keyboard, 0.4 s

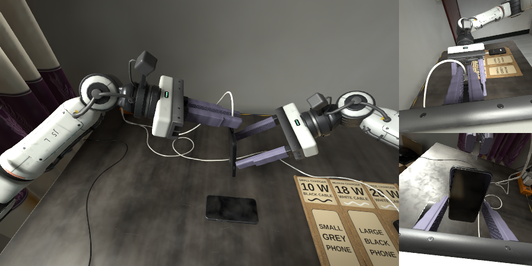R 104 372 321, -84 54 3, -3 -11 99, 76. L 75 256 308, 94 32 9, 6 9 -99, 10. Base. Head 5 44. Camera 526, 0 69 72, 100 0 0

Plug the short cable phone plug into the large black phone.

R> x10 L> d1 f12 w1 k4 e1 l1 x10
